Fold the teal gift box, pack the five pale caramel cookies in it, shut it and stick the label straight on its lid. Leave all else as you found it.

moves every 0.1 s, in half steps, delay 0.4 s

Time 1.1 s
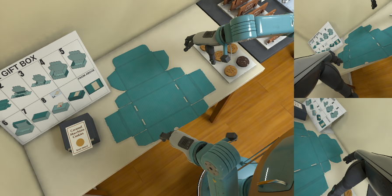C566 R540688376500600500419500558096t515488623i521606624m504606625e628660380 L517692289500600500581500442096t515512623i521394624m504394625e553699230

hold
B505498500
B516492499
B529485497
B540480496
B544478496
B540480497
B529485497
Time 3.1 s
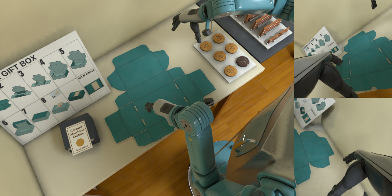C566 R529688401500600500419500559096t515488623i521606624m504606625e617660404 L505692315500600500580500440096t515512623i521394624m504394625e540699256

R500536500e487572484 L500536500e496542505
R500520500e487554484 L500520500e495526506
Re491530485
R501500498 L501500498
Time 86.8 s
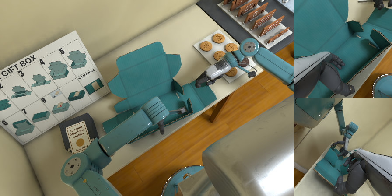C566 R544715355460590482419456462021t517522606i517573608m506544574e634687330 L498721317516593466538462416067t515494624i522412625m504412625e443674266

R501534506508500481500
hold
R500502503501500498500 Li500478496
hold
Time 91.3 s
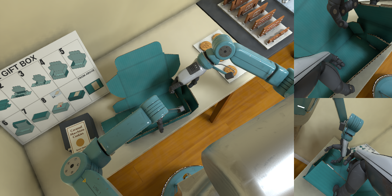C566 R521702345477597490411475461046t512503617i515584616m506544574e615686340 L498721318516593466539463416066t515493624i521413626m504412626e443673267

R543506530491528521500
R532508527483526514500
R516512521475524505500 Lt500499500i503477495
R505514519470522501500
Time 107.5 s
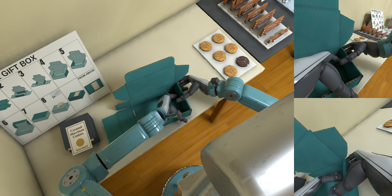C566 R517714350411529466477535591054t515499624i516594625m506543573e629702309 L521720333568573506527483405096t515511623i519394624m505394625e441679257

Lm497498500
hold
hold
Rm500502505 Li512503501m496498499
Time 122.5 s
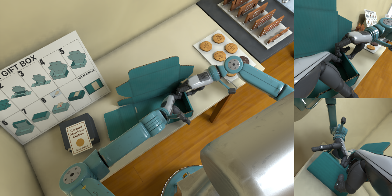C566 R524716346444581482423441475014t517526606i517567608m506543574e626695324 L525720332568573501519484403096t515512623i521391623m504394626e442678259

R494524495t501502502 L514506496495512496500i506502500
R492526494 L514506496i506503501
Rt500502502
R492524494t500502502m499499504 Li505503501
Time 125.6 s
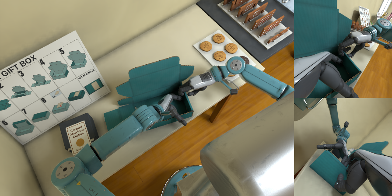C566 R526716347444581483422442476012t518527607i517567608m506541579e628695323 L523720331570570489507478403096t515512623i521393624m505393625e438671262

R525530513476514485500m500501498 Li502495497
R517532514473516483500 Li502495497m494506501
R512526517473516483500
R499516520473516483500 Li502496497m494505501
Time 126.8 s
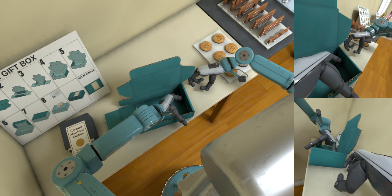C566 R539722358460581458408466521013t518527607i517566608m506544574e634688328 L523720331570570488506477403096t515512623i521391623m505395625e439671262

R464500491500502500500 Lt499500500i502497498
R474500484 Li502497498m493502501
R486500483 Li502497498
R493500484 Li502498498
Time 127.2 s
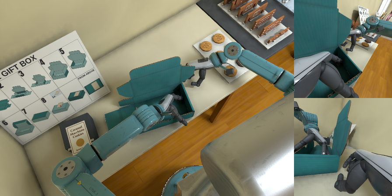C566 R529722362463579452408474529013t518527607i517566608m506544574e624689334 L523720331570570488506477403096t516512623i521391623m504395625e439671262

R500502487 Lm493501501
L504516493
hold
R500502497 Lm493500500
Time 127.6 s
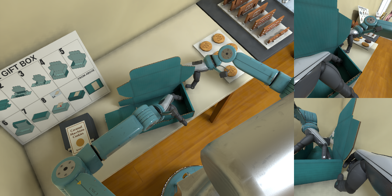C566 R524722359462579452408474530013t518527607i517566608m506544574e621690334 L523720331570570488506477403096t515513623i521391623m504395625e439671262

hold
Lm493499500
hold
L505516494492498501500i502498499m493499501
R501500498 L508516494493490499500m493498501
Ri500499500 L512516495494484501500
L513516497492482501500m493497500
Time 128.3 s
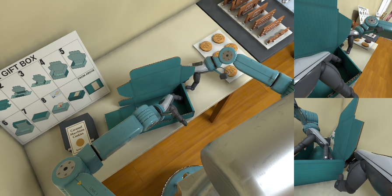C566 R524722358462579452408474530013t518527607i517567608m506544574e622690333 L524720330570570488506477403096t515513623i521392623m504395625e439671262

R501500496 L513516500492482501500
L513516500493482499500m493496499
R502500494i501498499 L512516502493484499500i502494497m493495499
R502500491 L506516502m494493499
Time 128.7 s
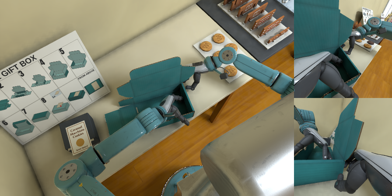C566 R524722358462579452408474530013t518527607i517567608m506544574e622690333 L525720331571570495515478404096t515512623i521394624m504396626e440674261

Ri501497499
R499500492i501496499 Li502494497m495491499
Ri501495498 Li502494497m495490499
Li502494497m495489499
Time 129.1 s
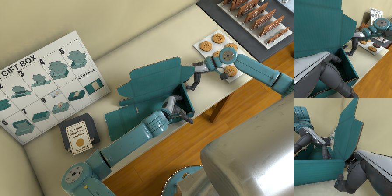C566 R525722358462579452408474530014t518527607i517568608m506544574e623690333 L526720332571570503526478406096t515512623i521395624m503398626e443679260

Ri501495498 Li502494497m495488499
Li502494497m495487499
Ri501495498 Li502494497m496486498
R503500500 L502516501m496485498
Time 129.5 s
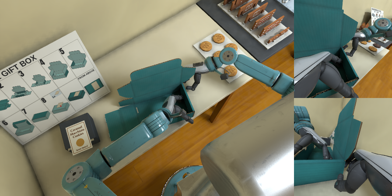C566 R525722357462579453408474531014t518527607i517568608m506544574e623690333 L527720332571570503527478406096t515512623i522393624m503398626e443679260

R509502515 Lm496484498
R522502523502496501500i501495498 Li501495497m496484497
R549502519503496503500 Li501496498m495485497
R566502502507496504500i500501501 Li500497498
R562502478514492509500i499503502e562490476 Li500498498
R549500468521486512500i499503501 Li500499499m493493498
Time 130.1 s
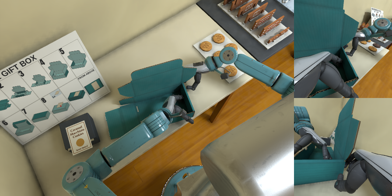C566 R525722358462579452408474530012t518527607i518565607m506543574e623690333 L527720332571570503526477406096t515512623i522391623m504396626e443679260

R531500471524484515500 Li500499499m493494498
R519500474526484516500i500501500 Li500499499m493495498
R515500476526484516500 Li500499499m492496499
R511494480526484516500 Li500499499m492497499
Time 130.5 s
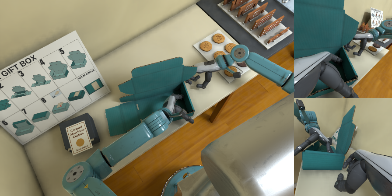C566 R537722358461581456408469525012t518527607i518564607m506543574e632688330 L527720332571570503526478406096t515512623i522390622m506389625e443679260

R500486484526484516500
R490478487526484516500 Lm492498500
R483472489526484516500 Lm492499500
R476472491524486515500 Lm492500500
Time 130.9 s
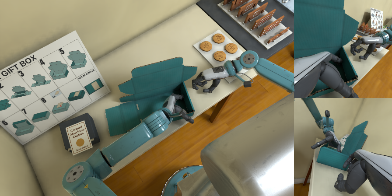C566 R543722353456583467411455506013t518527607i517566608m506543574e639688324 L527720332571570503526478406096t515512623i521391623m505389624e443679260

R464476491517488511500
R452484489511492506500 Lm492501500
R443490487 Lm492502500
R448498488
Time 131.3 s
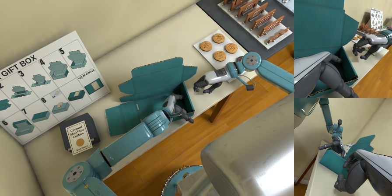C566 R541717350449583478417446486013t518527607i517566608m506543574e639690322 L527720332571570503526478406096t515512623i521392623m505390625e443679260

R464512491501500498500 Li501497498m492503501
R479520493 Li501497498
R491514498 Li501497498m492504501
Lm492504501
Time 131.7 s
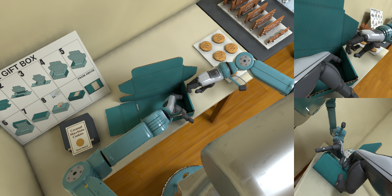C566 R531713348446582483422443475013t518527607i517566608m506543574e633692324 L527720333571570503526478406096t515512623i521393624m505390624e443679260

L499514494i501496498m492505501
hold
Lt502493502
hold
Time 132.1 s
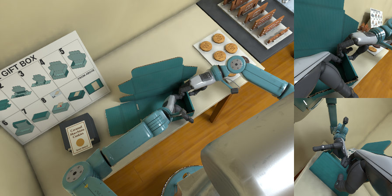C566 R526716346446583483421444475013t518527607i517566608m506543574e629694324 L527720333571570503526478406096t515512623i521393624m504391624e443679260

Rt499500500
hold
Lt500497499
Lt501495499i501497498
Rt500500499 Lt501495499i501497498
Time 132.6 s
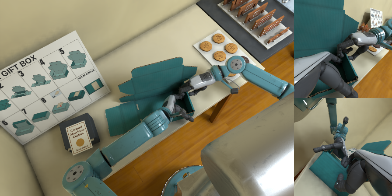C566 R526716346446583483421444475013t517527607i517566608m506543574e629694324 L527720333571570503526478406096t517506625i521393624m504391625e443679260

Lt500502500i501497498
hold
Li501496498
Rt500500501
hold
Li501497498
Lt501488500i501497498
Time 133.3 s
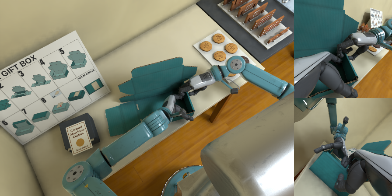C566 R526716346446583483421444475013t517527606i517566608m506543574e629694324 L527720333571570503526478406096t517505624i521393624m504391625e443679260

Lt502483500i501497498
hold
Lt502483498
Lt503482498i501497498
Lt503483498i501497498
Lt502489500i501497498
Lt502491501
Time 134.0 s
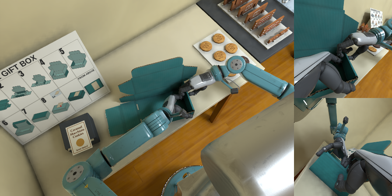C566 R526716346446583484421444475013t517527607i517566608m506543574e629694324 L527720333571570503526478406084t519490624i521393624m504391625e443679260

Lt502490501m493507502
hold
hold
R497500500t501501499 L503512497
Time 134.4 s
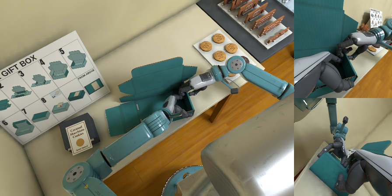C566 R526716346446583484421444475013t517527607i517566608m506543574e629694324 L527720332571570503526478406078t520484624i521393623m504389624e443679260

R496498502 L505508497
R494498501 L510506498
R494498498 L514504499
R494496498 L516504500
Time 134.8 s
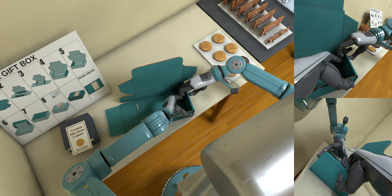C566 R526716346446583484421444475013t517527607i517566608m506543574e629694324 L527719332571570503525478406078t520484626i521393624m504390625e443679260

R493496496 L518504500
Rt500502499 Lt501508498i502501501
Lt502507497
Lt502503496m498505501
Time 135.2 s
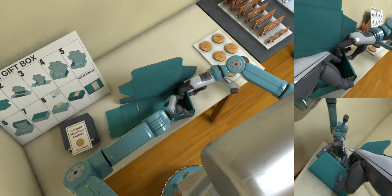C566 R526716346446583484421444475014t518526607i517566608m506543574e629694325 L528719332570571503527478406076t518482626i520392623m501390625e444679261

R493498496500500500500t499504498 Lt500503499i504501501m498504501
Lt500502501m498503501
Lt500501502
R493500499t499505498 Lm498502501
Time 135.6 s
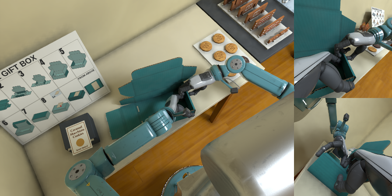C566 R526715346447583484421444475015t518525607i517566608m506543574e629694325 L529719332570571504528477407081t520487624i518392623m499392625e445680261

R494504501498500506500 Lt500498501
R496508499497500510500 Li504501501
R497512500495500512500t499505499
R497516500497500510500 Li504502501
R496518499499500507500 Lm498502501
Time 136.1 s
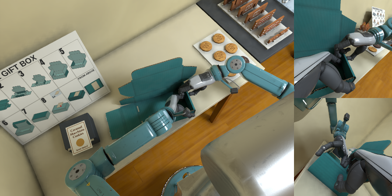C566 R526716346447583484421445475014t518526607i517566608m506543574e629694325 L529719332570571504528477407081t520489624i518393624m499392625e445680262

R494520498 L510510498i504503502
R494524498 L508510496m498501501
R494526498t500502502 L507510495
R495526496m499499504 Li503502501
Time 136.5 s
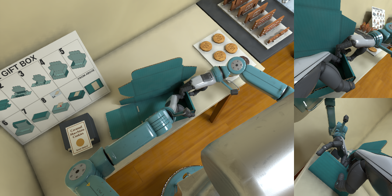C566 R526716346441579482424439477012t517528605i517566608m506544573e628696322 L529719332570571504528477407081t520488625i518392623m499392625e445680262

R495526496t500501502 L507512495m497501500
Rm499498505
Rt501500502 Li503503501m497501500
Rm500498506 L507510498
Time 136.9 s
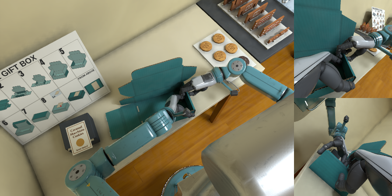C566 R526717347439577483426437476012t517529605i517566608m507545571e628697321 L529719332570571504528477407080t520487625i519393624m500392625e445680261

Rt501499502m500498505 Li503504502
Lm497501501
Rm501498505 Li502505502
Rt501500500m501498506 Lm497500501
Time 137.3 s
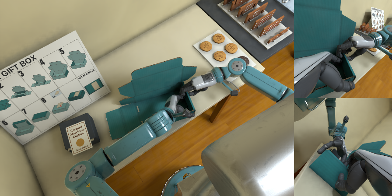C566 R526717347439577483426437476011t517529606i518566608m506544572e628697321 L529719332570571504528478407081t520487625i519392623m500391625e444680261

R494528495498498493500t501500500 L505510497m497500500
R493530496499498489500m500499507 L503510497
R493532496499500489500
R494534495500500487500t501500499m499499508 L500510497
R494534495500498487500t500500499 L497510497
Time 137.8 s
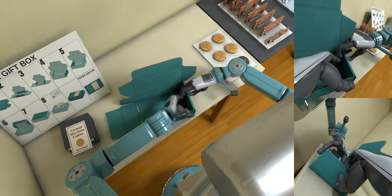C566 R526717347439577483426437476012t517528607i517566608m507543572e628697321 L529719332570571504528477407080t520487625i519393623m500392625e444680261

R494536495497498487500m499499509 L497510497i502505502
Re493500505 L497510497
Rm500500510 L496510499
R495536496m500500511 Li502502501
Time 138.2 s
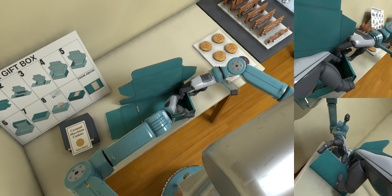C566 R526717347444581485422442475012t518528607i517566608m506543571e629695323 L528719332571571503527477407081t520487625i519393624m501391625e444680261

hold
Rm500500512 Lm495501500
Rm500501512
Li501501501
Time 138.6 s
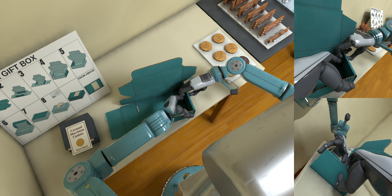C566 R526718347446583486421444475012t518528606i517566608m506542571e629694324 L528719332571570503526477406080t520487625i520395624m501391625e444679260

Li501500500
R493536496498498493500m499501512 Lm495502501
R493536496500498484500 Li502499500
R494534495503498474500
R494534495503500468500m500502512
R494534495503500468500
R494536495504498467500 L494510498m495502501
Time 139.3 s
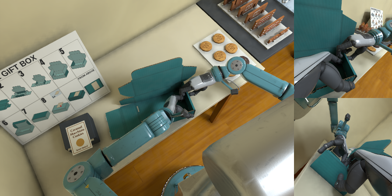C566 R526717347447583486421445475012t518528606i517566608m507542572e629694325 L528719332571570502526477406080t520487625i520395624m501391625e444679260

R495536496504498467500m499503512 L491510498m495503501
R497536497504498467500m499504511 L490510497
R500538497504498470500m499504511 L488510495e491492498
Rm499505511 L488508498
